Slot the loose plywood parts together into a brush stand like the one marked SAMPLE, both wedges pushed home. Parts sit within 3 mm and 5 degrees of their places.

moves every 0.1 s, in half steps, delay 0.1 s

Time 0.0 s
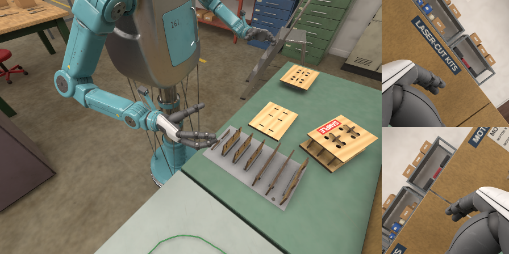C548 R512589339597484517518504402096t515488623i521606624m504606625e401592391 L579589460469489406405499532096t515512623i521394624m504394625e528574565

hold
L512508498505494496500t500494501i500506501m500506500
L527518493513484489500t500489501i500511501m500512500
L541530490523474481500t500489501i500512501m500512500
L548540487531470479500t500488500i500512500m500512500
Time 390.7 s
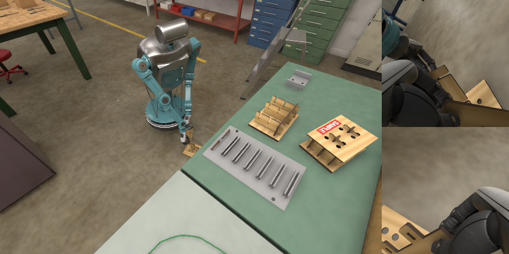C548 R492849519544588521459540418000t514539624i520554625m503555626e446735541 L491840556520598494528501596000t515462624i521446625m504448625e496742632

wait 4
R502498501e481508488
R502494501e460514477
R498492503499500502500e457514480
R495490504496500502500
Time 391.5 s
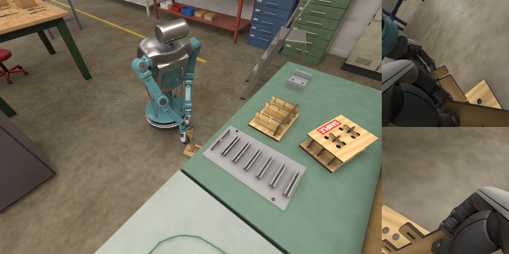C548 R492848520544588521459540418001t514539624i520554625m503555626e443736538 L491840556520598494528501596000t515462624i521446625m504448625e496742632

R492494507493502500500
R490496507490502500500
R490496510489500502500
R490496507487500500500
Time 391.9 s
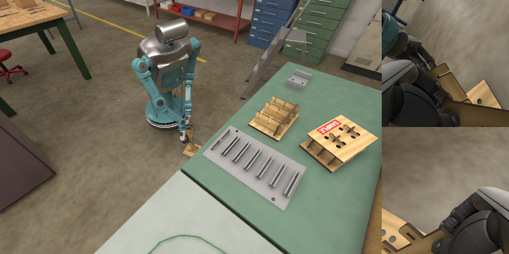C548 R490847521543589515458535416001t514539624i520554625m503555626e437738538 L491840556520598494528501596000t515462624i521446625m504448625e496742632

R488496509487502500500
R488498509490502500500
R491498508492502501500
R494496505493500500500
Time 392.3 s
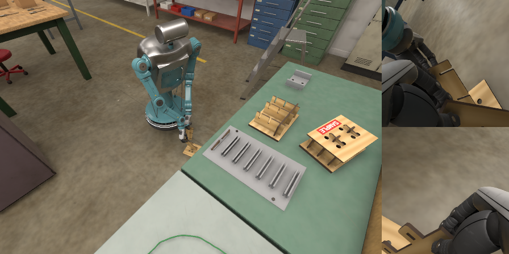C548 R488846522543590507457527414001t514539624i520554625m503555626e435739540 L491840556520598494528501596000t515462624i521446625m504448625e496742632

R496498505496500499500
hold
hold
hold
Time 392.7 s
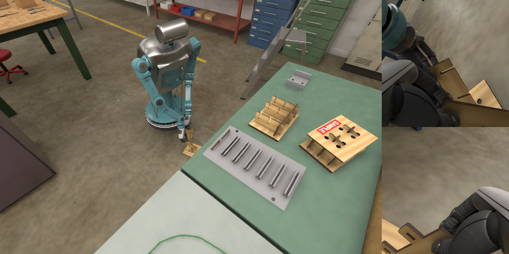C548 R487846523543590505457525413001t514539624i520554625m503555626e434740541 L491840556520598494528501596000t515462624i521446625m504448625e496742632

R500500497500502503500
R500500497502502504500
R500500500
Rm501493496
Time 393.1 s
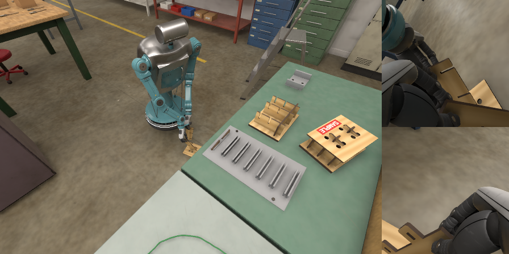C548 R487846523541591505456525414001t514539624i520554625m503555626e435739541 L491840556520598494528501596000t515462624i521446625m504448625e496742632

hold
R500500500
hold
R500502500
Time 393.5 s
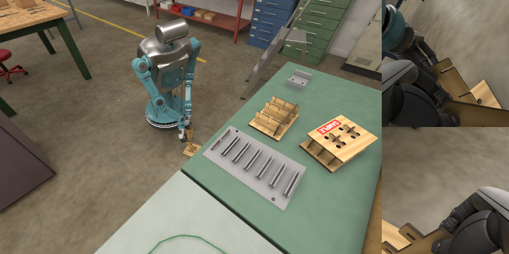C548 R487846523541591505456525414001t514539624i520554625m504555625e435739541 L491840556520598494528501596000t515462624i521446625m504448625e496742632

hold
R501502498
R500504497
hold
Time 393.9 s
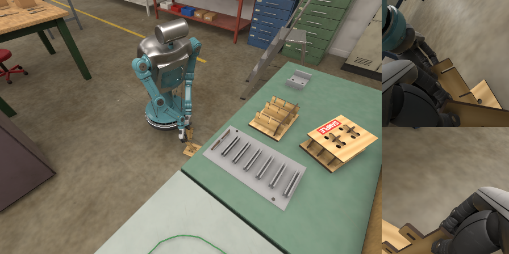C548 R487847523541591505456525414001t514539624i520554625m504555625e436739541 L491840556520598494528501596000t515462624i521446625m504448625e496742632

R498502496
R498500496
hold
R499500502499500502500
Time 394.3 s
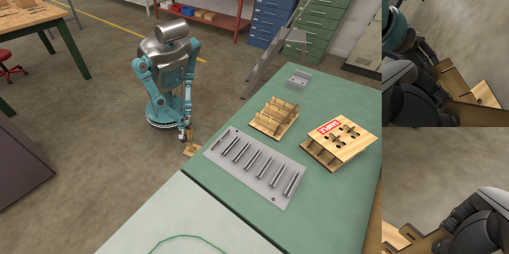C548 R486847522541591505456525414001t514539624i520554625m504555625e436739541 L491840556520598494528501596000t515462624i521446625m504448625e496742632

R499500504497500500500
R499500504
R499500504497500500500 Lt501481493i499513494m501509495
R499500504496500499500
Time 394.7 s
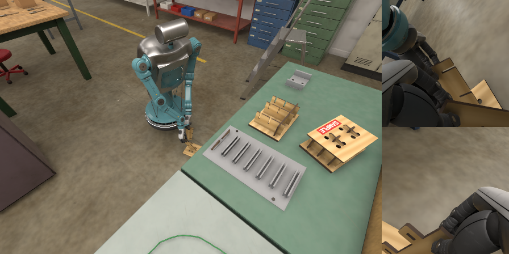C548 R486847522541591504455524414001t514539624i520554625m504555625e437739542 L491840556520598494528501596000t515462624i521446625m504448625e496742632

R500500507
R500500507497502500500
R501500508
R501500508498500499500
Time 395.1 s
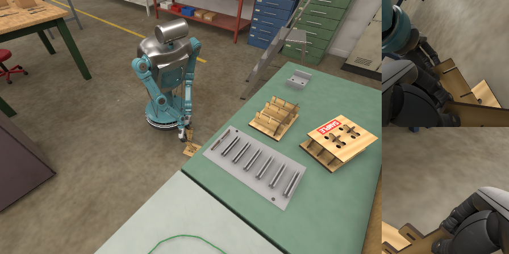C548 R486847524541591501455522413001t514539624i520554625m504555625e438739544 L491840556520598494528501596000t515463624i522447625m504448625e496742632

R501500508
R501500508498500499500
R501500508
R500500510500500497500
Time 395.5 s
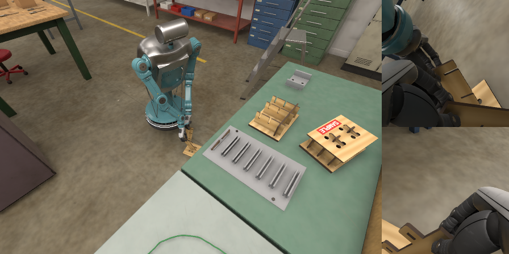C548 R487847526542591501455521413001t514539624i520554625m504555625e439739546 L491840556520598494528501596000t515463624i522447625m504448625e496742632

R500502510 Lt502480492
R500502507500502497500
R500502507
R501502506501500498500
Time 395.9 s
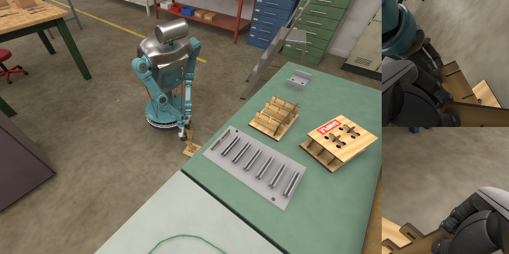C548 R486847527543590500455522413001t514539624i520554625m504555625e439739547 L491840556520598494528501596000t516463624i522447625m504448625e496742632

hold
R500502500
hold
R500502500e509496514
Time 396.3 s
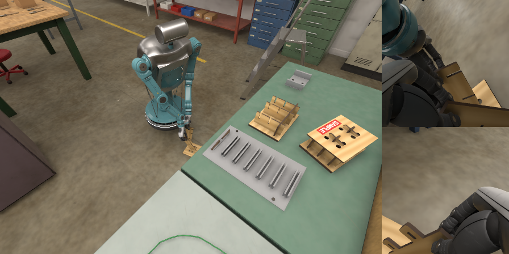C548 R487848528544590501455522413001t514539624i520554625m504555625e440738548 L491840556520598494528501596000t516463624i522447625m504448625e496742632

R500502500e511496516
Re507498508
R500500500
hold
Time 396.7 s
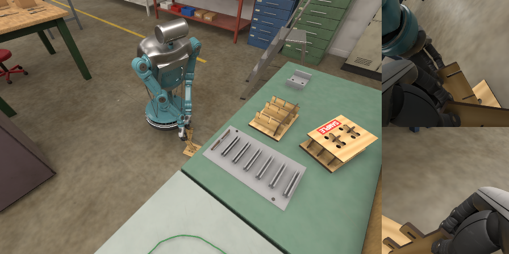C548 R487848528544590501455522413001t514539624i520554625m504555625e441738550 L491840556520598494528501596000t516463624i522447625m504448625e496742632

hold
hold
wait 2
R500500500500496500500
R501500498500494500500
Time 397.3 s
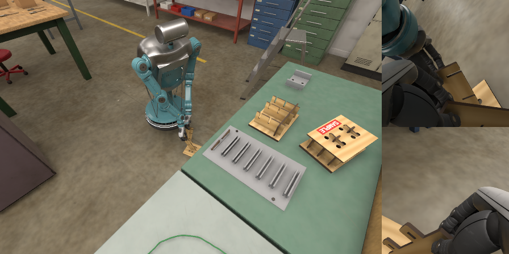C548 R487848528544590501455522413001t514539624i520554625m504555625e441738550 L491840556520598494528501596000t516463624i522447625m504448625e496742632

R501500496500492500500 Lt503480492
R502498497501490498500e483506482
R501500496501490498500e483506480
R502500494500490500500t503521491
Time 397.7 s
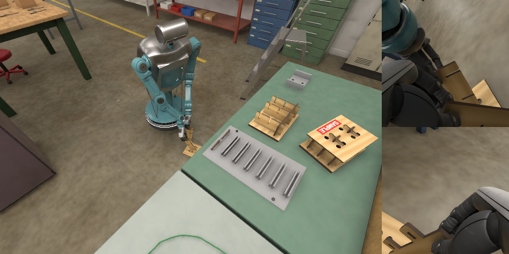C548 R487847527544590504461522411001t514539624i520554625m504555625e437739548 L491840556520598494528501596000t516463624i522447625m504448624e496742632

R501500496500490500500
R502500497500488500500
R501500496500488500500
R504500495501490498500
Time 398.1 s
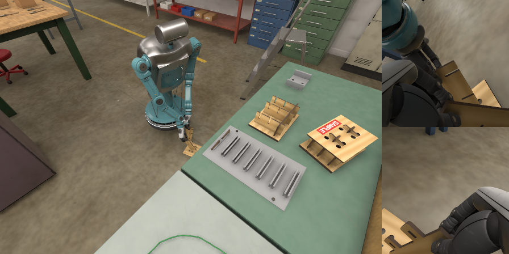C548 R487847526543590507468522408001t515539624i520554625m504555625e435740546 L491840556520598494528501596000t516463624i522447625m504448624e496742632

R501500496500490500500
R502500494500490500500
R501500496500490500500
R502500497500492500500
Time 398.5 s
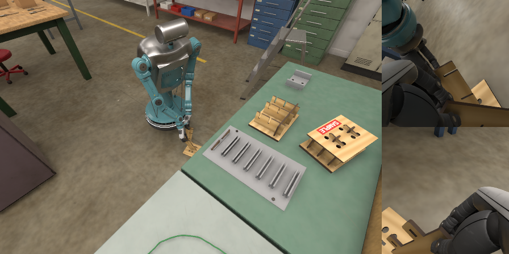C548 R488847525543590510475522406000t515539624i520555625m504554625e433740544 L491840556520598494528501596000t516463624i522447625m504448624e496742632

hold
Rt500521491i500486494m500495498
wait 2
R501500498500496500500
R501500498500492500500
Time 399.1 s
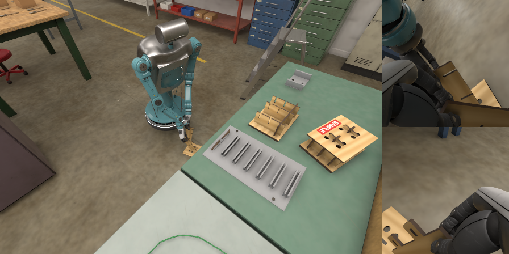C548 R488847525542590511477522405000t515539624i520555625m503554625e432740543 L491840556520598494528501596000t516463624i522447625m504448624e496742632

R502500497501490498500
R504500495501490498500m501496499
R504500495500488500500
R504500495500488500500
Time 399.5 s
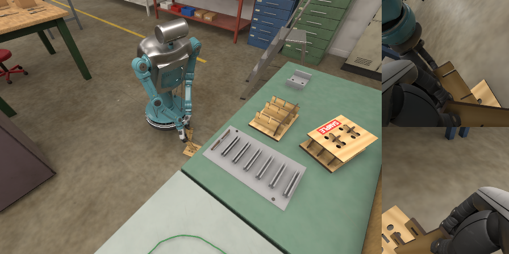C548 R488847525542590514484523404000t516539624i520555625m504553625e431741542 L491840556520598494528501596000t516463624i522447625m504448624e496742632

R504500495500488500500e499498484
R504500495500490500500
R502500497500490500500
R502500497500492500500
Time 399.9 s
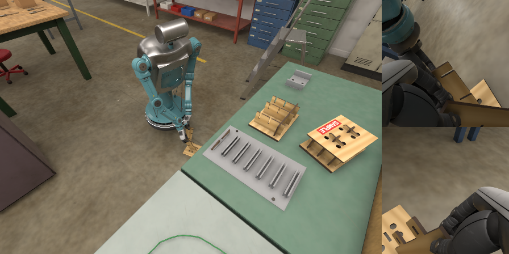C548 R489847524540590517491522403000t516539624i520555625m504553625e431740539 L491840556520598494528501596000t516463624i522447625m504448624e496742632

Rt498522491m500497498
hold
R500500500501498498500
hold
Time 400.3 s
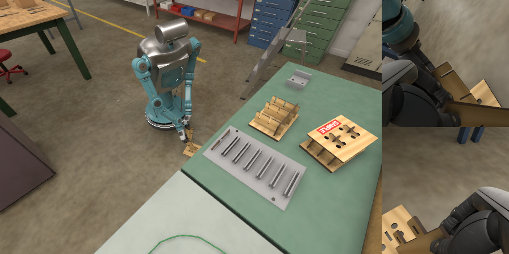C548 R489847523540590518494522403000t516539625i520556625m504552625e430740539 L491840556520598494528501596000t516463624i522447625m504448624e496742632

hold
R500498500500498500500
R500498500500496500500
R501496498500496500500t497521491m500498499
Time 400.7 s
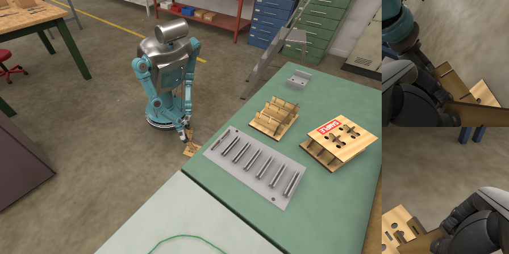C548 R489847523540590519495522403000t516539625i520555625m504553625e430740538 L491840556520598494528501596000t516463624i522447625m504448624e496742632

R503494500500496500500
R501494498500496500500
hold
R500498500m501494498
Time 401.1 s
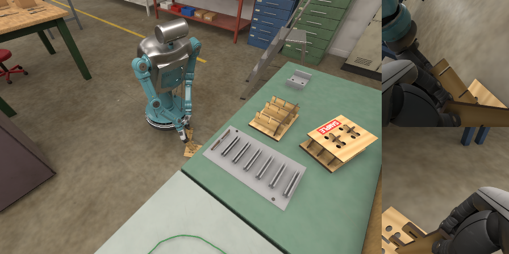C548 R489846523539590520497522403001t514539624i520555625m503555626e428740537 L491840556520598494528501596000t516463624i522447625m504448624e496742632

hold
R500498500
Lt503479491i498511495
hold
hold
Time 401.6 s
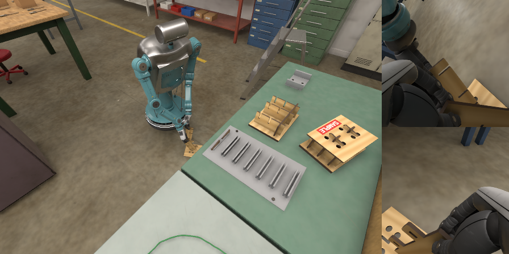C548 R489846523539590520498522403001t514539624i520555625m504555626e428740536 L491840556520598494528501596000t516463624i522447625m504448624e496742632

R500498500500498500500
R501494498
R501492498500498500500
R500492500
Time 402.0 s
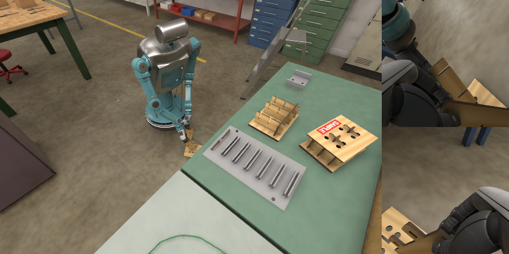C548 R489845523539590520498522402001t514539624i520555625m504555626e427740536 L491840556520598494528501596000t516462624i522446625m504448624e496742632

R500494500501496498500
R500494500
hold
R500498500
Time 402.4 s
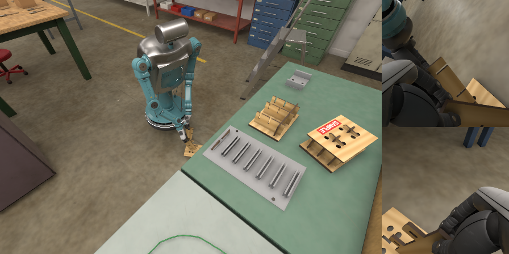C548 R490844523539590521500522403001t514539624i520555625m504555626e425741534 L491840556520598494528501596000t516462624i522446625m504448624e496742632

Rt501521491m501493497
hold
hold
R503498500500500503500 L494500498
R506496499 L488500496500500503500
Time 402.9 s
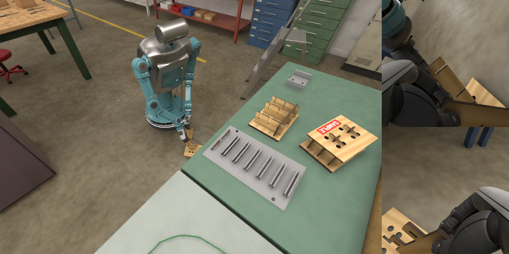C548 R489844523539590521500522403001t514539624i520555625m504555626e424741534 L491840556520598494528501596000t516462624i522446625m504448624e496742632

R508494499500498503500 L485502494499500504500
R507494498500498503500 L483502492499500504500
R507492498 L480500493499500504500
R507492500502500504500 L482500491499500504500
